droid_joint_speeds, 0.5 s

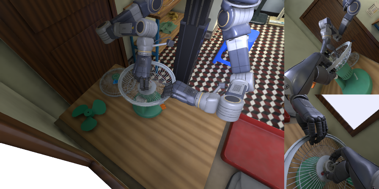R joints 22 75 -74 108 48 -89 56, 465 0 200, 0 0 -100, 94 35 0, 36, tips 15 22 124, 23 72 125, 6 73 125, -10 41 56, -22 42 51. L joints 49 45 -50 83 110 -89 -71, 466 114 200, 4 -62 -78, 4 78 -62, 0, tips 15 -37 124, 21 -49 124, 5 -50 124, -12 -52 123, -27 -64 109. Torso joints 567. Base. Camera 788 240 686, -44 -38 -82, -56 82 -8

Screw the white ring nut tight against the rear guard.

[-0.63, 0.49, -0.38, -0.55, 0.38, -0.81, 2.02, 0.78, -0.001, -0.005, 0.000, 0.000, 0.000, 0.000, 0.000, 0.000, 0.000, 0.001, 0.003, -0.002, 0.000, 0.000, 0.000, 0.00, 0.01, 0.00, 0.01, 0.00, 0.00, 0.01, 1.00, 0.000, 0.000, 0.000, 0.000, 0.000, 0.000, 0.000, 0.000, 0.000, 0.000, 0.000, 0.000, 0.000, 0.000, 0.000, -0.005, 0.000, 0.000, 0.000]
